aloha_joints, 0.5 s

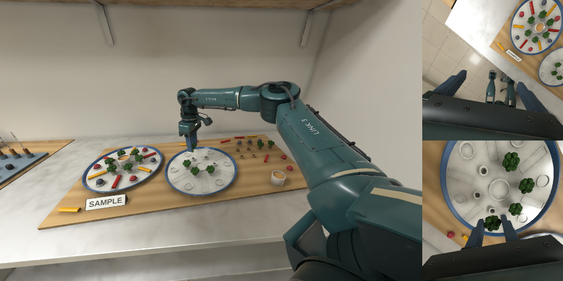R joints 109 31 -115 64 -69 84 -12, 584 -252 98, -1 0 -100, -64 77 0, 36. L joints 143 21 -130 55 -42 106 -157, 506 223 369, 0 0 -100, 0 -100 0, 110. Torso joints 337. Base. Head -32 31. Camera 105 -48 429, 73 -46 -51, -53 -85 0
[2.487, 0.358, -2.277, 0.957, -0.734, 1.852, -2.734, 1.00, 1.897, 0.548, -2.015, 1.117, -1.201, 1.468, -0.202, 0.32, 0.337, 0.000, 0.000, 0.000, -0.561, 0.533]

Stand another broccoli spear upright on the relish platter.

[2.488, 0.359, -2.277, 0.958, -0.734, 1.852, -2.733, 1.00, 1.825, 0.558, -2.027, 1.140, -1.235, 1.388, -0.187, 0.31, 0.337, 0.000, 0.000, 0.000, -0.561, 0.533]
